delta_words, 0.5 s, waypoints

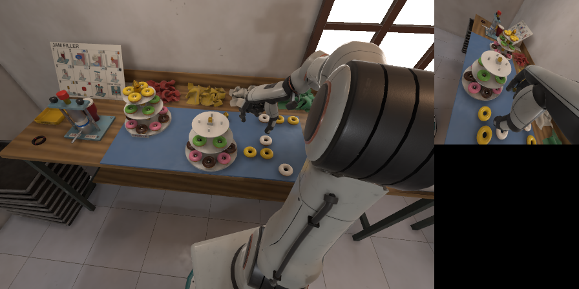R 150 526 553, -2 100 0, -81 -2 59, 56, tips 21 13 177, 22 120 179, 9 62 106, -14 57 94, -30 56 85. Base. Camera 726, 0 76 65, 100 0 0

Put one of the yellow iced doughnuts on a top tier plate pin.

R right 71 down 96 near 10 cw 17 tipright 1 open 1t500500500i500500500m500500500r500500500l500500500 B500500500
